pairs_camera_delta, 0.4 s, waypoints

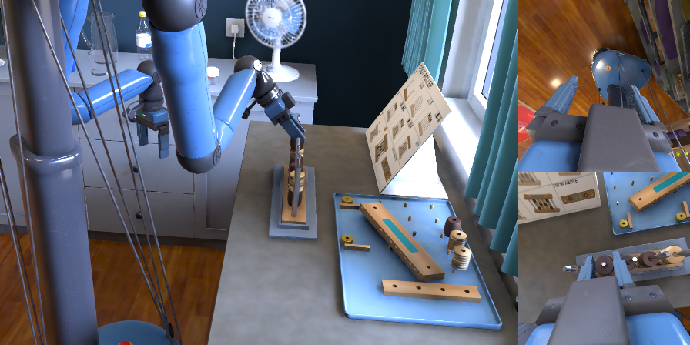R 109 -103 1623, 61 72 34, -6 47 -88, 34. L -307 -74 1745, -4 88 47, 68 37 -64, 94. Base. Camera 832, 4 -88 -47

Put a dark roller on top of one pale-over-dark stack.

R: position x=+0 y=+0 z=+0 rotation rx=-0.1 ry=-0.1 rz=+0.2 grip=+15 | L: position x=+0 y=+0 z=+0 | base forward=+0 left=+0 turn_left=+0.0
